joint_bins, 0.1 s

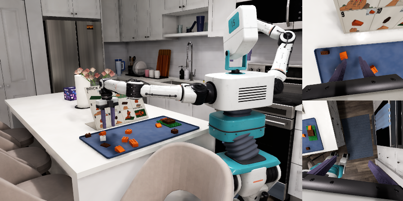R joints -14 147 50 78 144 -115 34, 355 -261 423, 0 0 -100, 0 -100 0, 128. L joints 117 77 -119 63 -83 90 7, 419 632 58, 0 -1 -100, 37 -93 1, 49. Torso joints 370. Base. Camera -1009 858 527, 92 -32 -22, -34 -94 -2

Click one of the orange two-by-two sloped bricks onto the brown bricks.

128 128 128 128 128 128 128 255 124 125 128 117 130 126 126 98 128 128 128 128
